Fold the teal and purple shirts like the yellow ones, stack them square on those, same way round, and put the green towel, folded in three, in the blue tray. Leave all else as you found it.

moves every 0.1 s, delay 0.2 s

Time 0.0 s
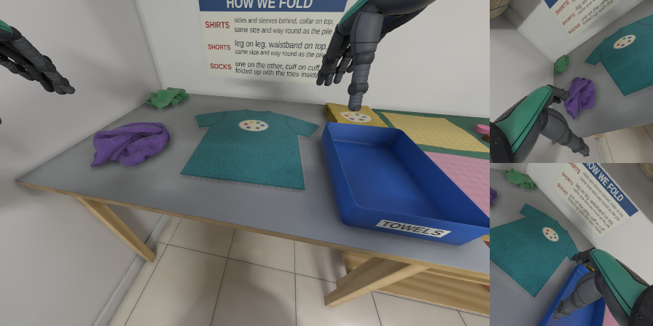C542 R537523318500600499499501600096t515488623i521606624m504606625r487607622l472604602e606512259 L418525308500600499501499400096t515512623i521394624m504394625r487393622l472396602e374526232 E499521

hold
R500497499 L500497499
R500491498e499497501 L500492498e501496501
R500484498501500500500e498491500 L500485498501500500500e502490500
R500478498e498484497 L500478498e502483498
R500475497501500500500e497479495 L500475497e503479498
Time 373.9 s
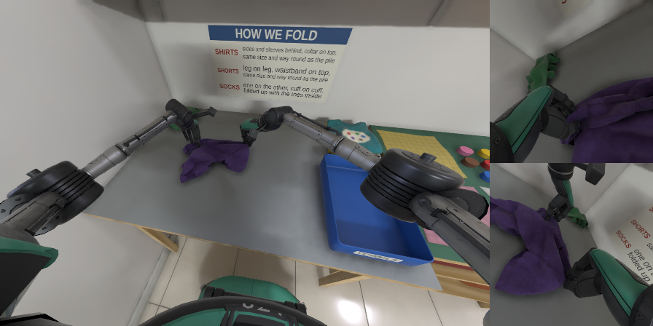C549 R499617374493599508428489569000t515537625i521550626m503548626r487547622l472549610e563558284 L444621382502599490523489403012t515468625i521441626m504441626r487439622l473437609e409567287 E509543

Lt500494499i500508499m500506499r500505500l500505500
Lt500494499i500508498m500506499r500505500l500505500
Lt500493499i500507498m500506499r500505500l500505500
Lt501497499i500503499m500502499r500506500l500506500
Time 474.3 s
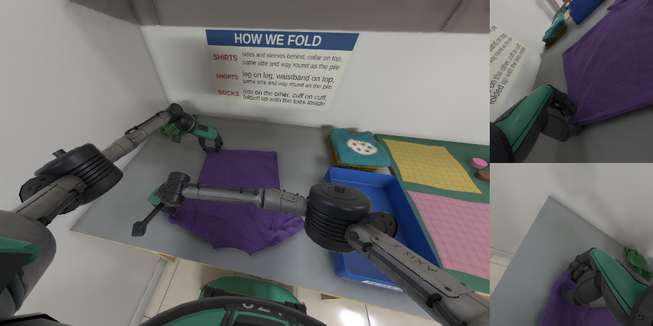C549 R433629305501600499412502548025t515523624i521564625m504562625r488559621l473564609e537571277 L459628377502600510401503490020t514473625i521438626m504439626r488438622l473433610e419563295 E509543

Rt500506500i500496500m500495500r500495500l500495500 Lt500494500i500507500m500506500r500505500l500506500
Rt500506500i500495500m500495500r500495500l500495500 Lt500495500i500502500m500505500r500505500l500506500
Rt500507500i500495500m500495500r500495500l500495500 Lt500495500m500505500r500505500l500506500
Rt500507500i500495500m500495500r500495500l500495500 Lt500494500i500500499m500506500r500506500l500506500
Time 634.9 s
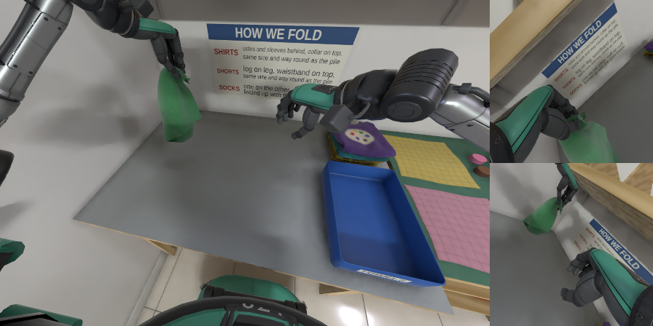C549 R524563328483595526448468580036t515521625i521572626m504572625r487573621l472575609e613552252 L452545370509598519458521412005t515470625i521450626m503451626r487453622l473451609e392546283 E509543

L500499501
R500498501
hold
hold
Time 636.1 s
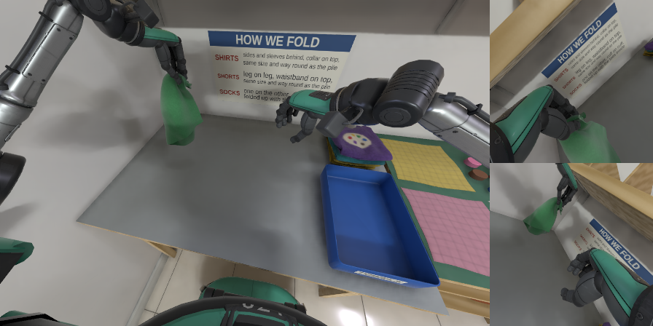C549 R524564328483595526448469580036t515521625i521572626m504572625r487573621l472575609e613553253 L452546370509598519458521412005t515470625i521450626m503451626r487453622l473451609e392547283 E509543

hold
L504496494501500499500
L508493488503501498500
R500499499 L512489481505501498500
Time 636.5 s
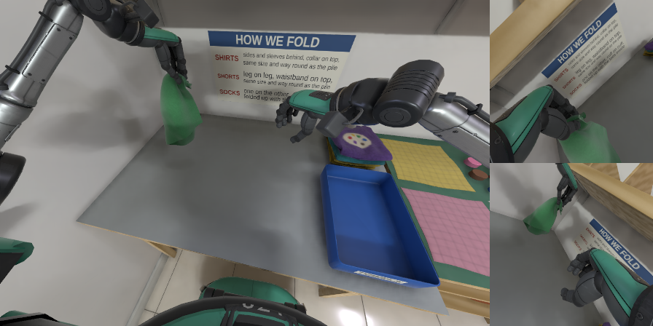C549 R524564328483595526448469580036t515521625i521572626m504572625r487573621l472575609e613553253 L452546370509598519458521412005t515470625i521450626m503451626r487453622l473451609e392547283 E509543

L515487477507502497500
L517485474507502496500
L517485473507503496500
L517485473507503496500
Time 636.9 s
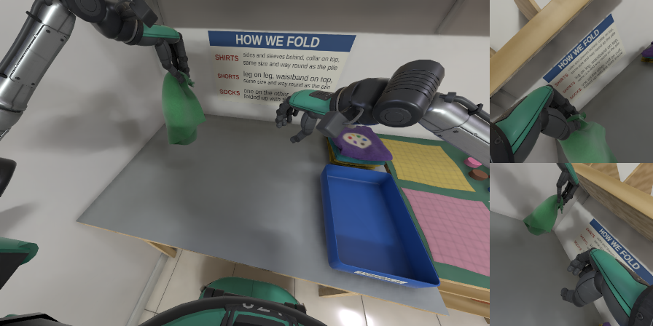C549 R524564328483595526448469580036t515521625i521572626m504572625r487573621l472575609e613553253 L458542363513596526457529414004t515470625i521450626m503451626r487453622l473451609e388547279 E509543

L517486475507503496500
L514489479506502497500
L510491484504501498500
L505495492
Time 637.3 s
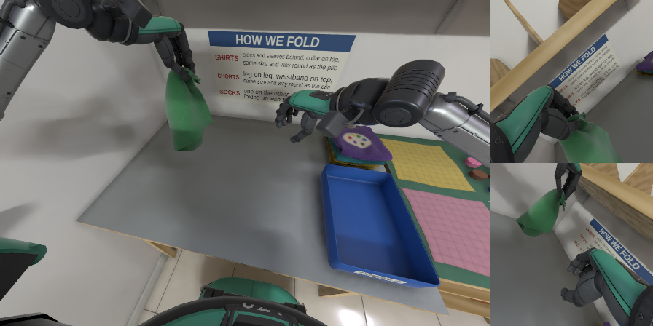C549 R524564328483595526448469580036t515521625i521572626m504572625r487573621l472575609e613553253 L465536353519592535456540419004t516469625i521449626m503451626r487453622l473451609e385547275 E509543

L502498497
hold
hold
hold
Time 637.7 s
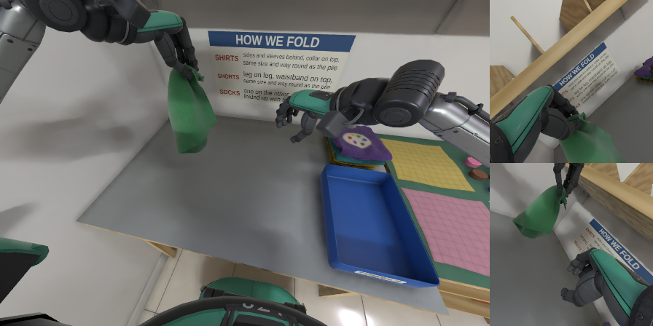C549 R524564328483595526448469580036t515521625i521572626m504572625r487573621l472575609e613553253 L467535350520591537456542420004t516469625i521449626m503451627r487453622l473451609e385547275 E509543

hold
hold
hold
hold
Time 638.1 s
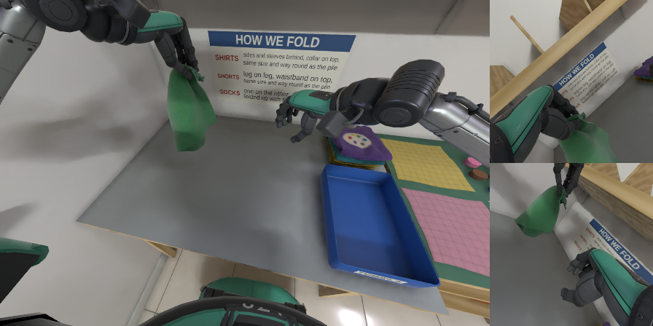C549 R524564328483595526448469580036t515521625i521572626m504572625r487573621l472575609e613553253 L467535350520591537456542420004t516469625i521449626m503451627r487453622l473451609e385547275 E509543

hold
hold
hold
hold
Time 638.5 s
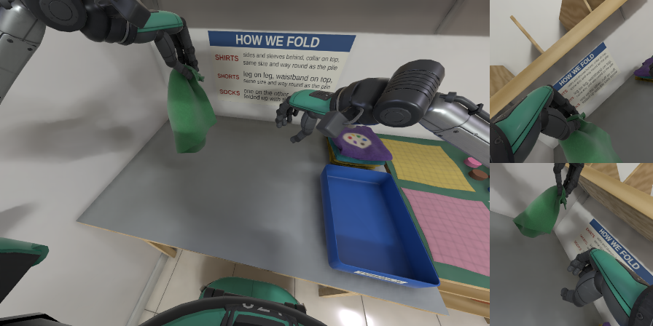C549 R524564328483595526448469580036t515521625i521572626m504572625r487573621l472575609e613553253 L467535350520591537456542420004t516469625i521449626m503451627r487453622l473451609e385547275 E509543

hold
hold
hold
hold
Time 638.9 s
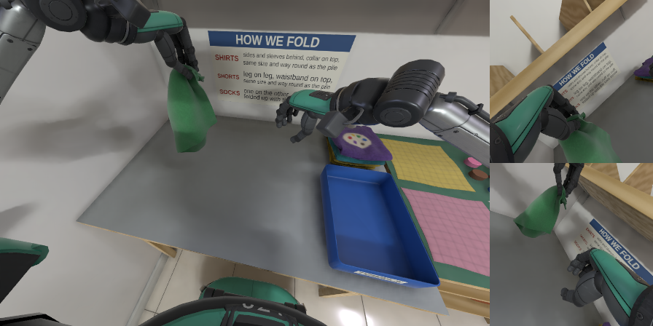C549 R524564328483595526448469580036t515521625i521572626m504572625r487573621l472575609e613553253 L467535350520591537456542420004t516469625i521449626m503451627r487453622l473451609e385547275 E509543

hold
hold
hold
hold
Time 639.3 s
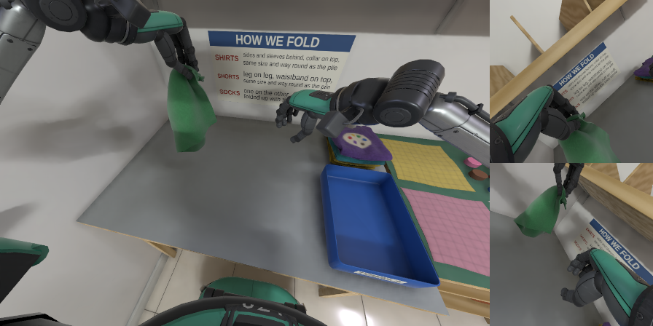C549 R524564328483595526448469580036t515521625i521572626m504572625r487573621l472575609e613553253 L467535350520591537456542420004t516469625i521449626m503451627r487453622l473451609e385547275 E509543

hold
hold
hold
hold
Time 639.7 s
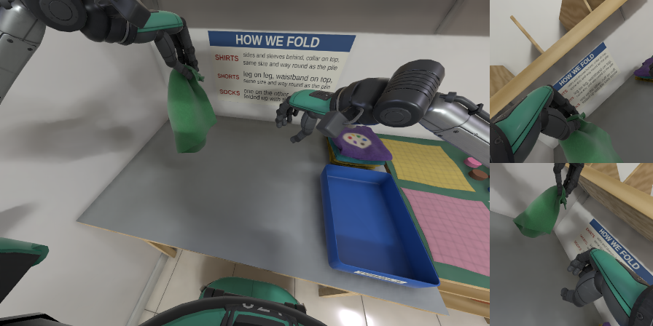C549 R524564328483595526448469580036t515521625i521572626m504572625r487573621l472575609e613553253 L467535350520591537456542420004t516469625i521449626m503451627r487453622l473451609e385547275 E509543

hold
hold
hold
hold
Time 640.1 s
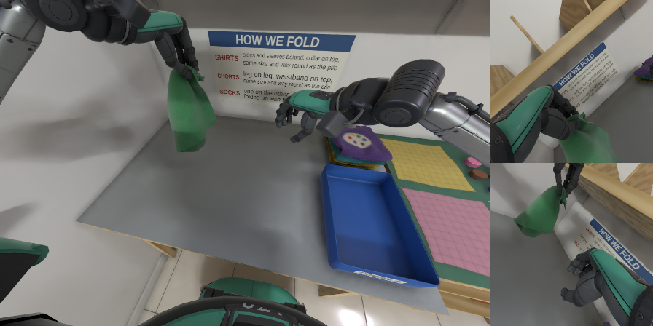C549 R524564328483595526448469580036t515521625i521572626m504572625r487573621l472575609e613553253 L467535350520591537456542420004t516469625i521449626m503451627r487453622l473451609e385547275 E509543

hold
hold
hold
hold
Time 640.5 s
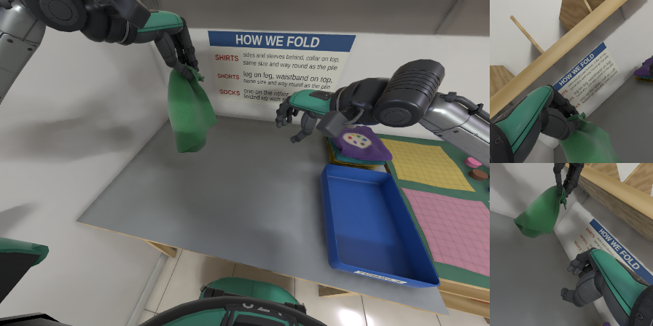C549 R524564328483595526448469580036t515521625i521572626m504572625r487573621l472575609e613553253 L467535350520591537456542420004t516469625i521449626m503451627r487453622l473451609e385547275 E509543

hold
hold
hold
hold
R500500500499501502500t500497500i500503500m500503500r500503500l500503500 L501499500501502500500
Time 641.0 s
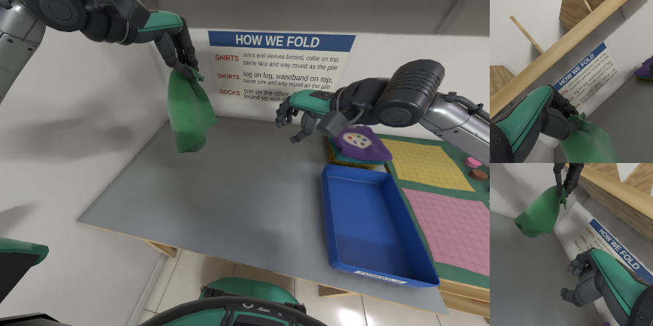C549 R524564328483595526448469580036t515521625i521572626m504572625r487573621l472575609e613553253 L467535350520591537456542420004t516469625i521449626m503451627r487453622l473451609e385547275 E509543

R500500500497502504500t500491500i500509500m500509500r500509500l500508500 L502499499501505500500
R500500501495503507500t500488500i500511500m500512500r500512500l500511500 L503499498500507500500
R499500501493503509500 L503499498500509500500
R499500501492503511500 L504499498500510500500
R499500501492504511500m500501500 L504498498500510500500
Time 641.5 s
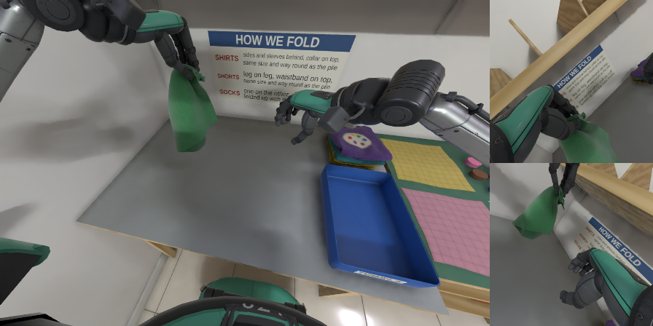C549 R524564328477595522453470583054t515512625i521582626m504582626r487582622l472585609e613554252 L468535349523591536451542424004t516469625i521449626m503451626r487453622l473451609e385547275 E509543

R499500502493504511500 L504498497500510500500
R499501501493504510500 L504498498500511499500
R499501501493504510500 L505499498500511499500
R499500501493504511500 L504499498500510500500
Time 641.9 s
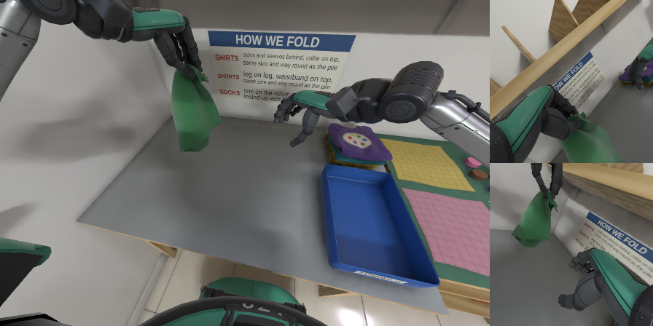C549 R523564329464592513462472588060t515509625i521584626m504584625r487585621l472587609e613556251 L469534348527591532441542432004t517469625i521449626m503451626r487453622l473451609e385548275 E509543

R499500501492504511500 L505499497500510500500
R499501501492503511500 L504499498500510500500
R499500501493504510500 L504499498500511500500
R499501501493504510500 L504499498500511500500
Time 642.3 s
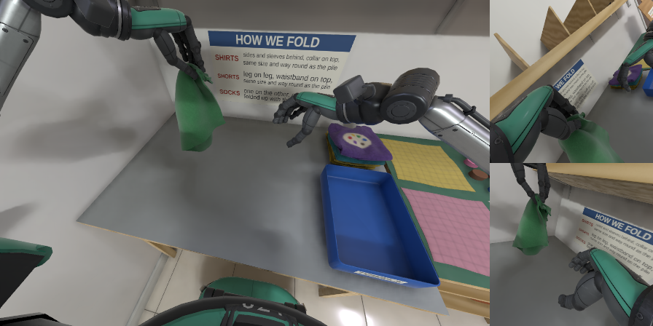C549 R522564329451587506471477593060t515509625i521584626m504584625r487585621l472587609e613557250 L472534347533590528432543441004t517469625i521449626m503452626r487453621l473451609e387549276 E509543

R498500501493504511500 L505499497500511500500
R498501501493504511500 L505499498500510500500
R497501501495504511500 L505498498500510500500
R497501501496505512500 L504498498500510500500
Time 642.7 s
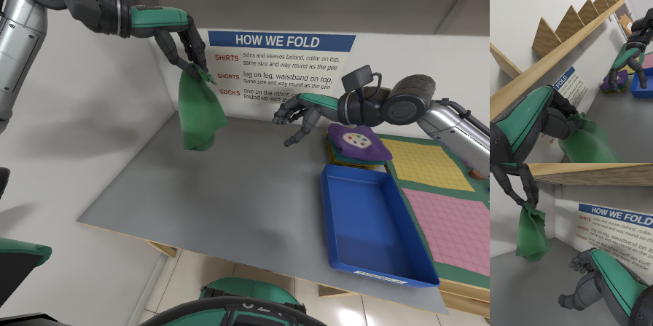C549 R521564329439579501479483596060t515509625i521584626m504584625r487585621l472587609e613560248 L473534346536590523424543452003t518469625i521449626m503452626r487453621l473451609e389551279 E509543

R497501501497506512500 L504499498500510500500
R496500500497506512500 L504499497500509501500
R495499501497505512500 L504499497500510501500
R495500501497505512500 L504499498500510500500
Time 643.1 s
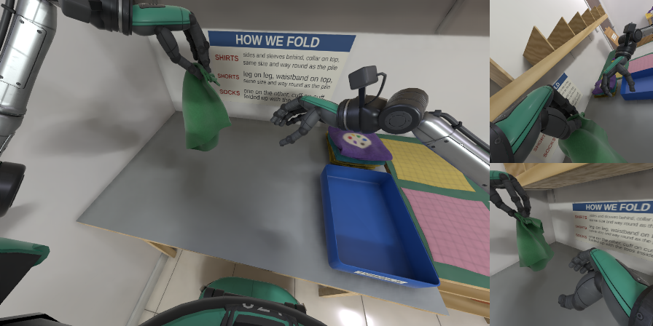C549 R519564330427568502488485598060t515509625i521584626m504584625r487585621l472587609e613563245 L475533346539590518418543463003t519469625i521449626m503452626r487453621l473451609e392552282 E509543

R495501502497505512500 L505499498500510500500
R494500501497505512500 L505499498500509500500
R494499501497506512500 L504498498500510500500
R494499501497506512500 L504498498500510500500
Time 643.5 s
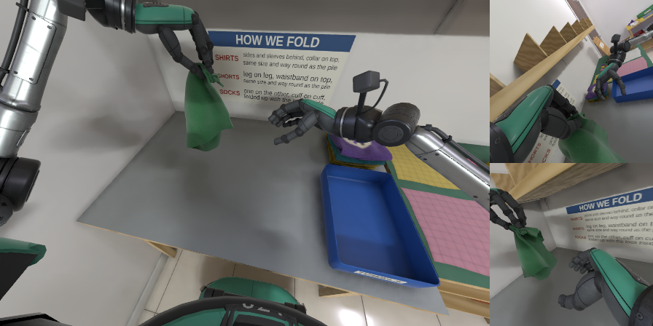C549 R517564330417555505498488599060t515509625i521584626m504584625r487585621l472587609e612566243 L477533344541590512413543474003t519469625i521449626m503453626r487453621l473451609e396552285 E509543

R494500501497506512500 L504498498500510500500
R494500502497505512500 L504499498500509501500t500465485
R493500501497505512500 L505499498500510501500
R494500501497505512500 L505499498500509500500
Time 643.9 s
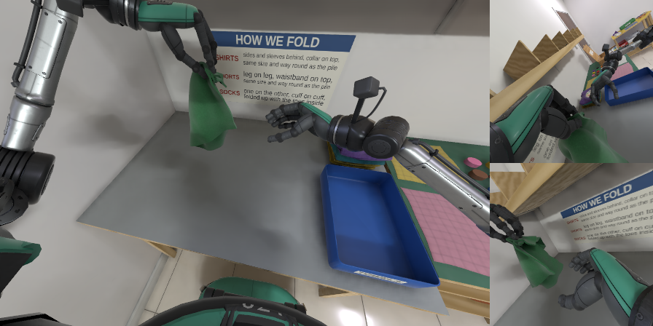C549 R514563331409541510508493599060t515509625i521584626m504584625r487585621l472587609e610571241 L479532344542590507411543486003t520468625i521449626m503453626r487453621l473451609e400552289 E509543

R495500501497505510500 L504500499500508500500i497522490
R497499501498504507500 L502499499500506500500
hold
R499500500 Lt499465484
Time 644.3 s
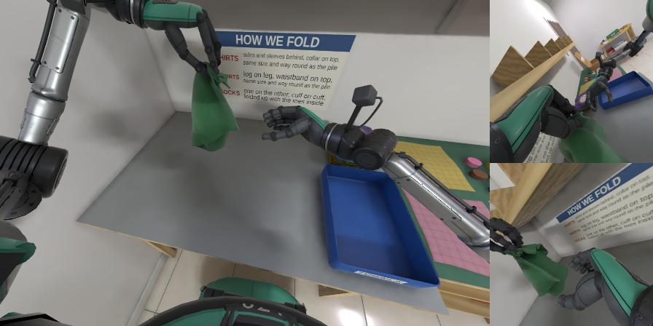C549 R512563332405528515515499599060t515509625i521584626m504584625r487585621l472587609e606577239 L480532343542591502409542497002t521468625i522449626m503453626r487453621l473451609e404552291 E509543

hold
hold
hold
hold
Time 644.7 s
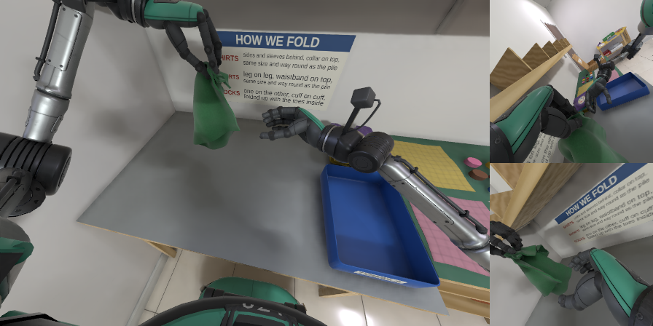C549 R511563332405526515516500599060t515509625i521584626m504584625r487585621l472587609e606578239 L481532343542591501409542498002t521468625i522449626m503453626r487453621l473451609e404552292 E509543

hold
hold
hold
hold
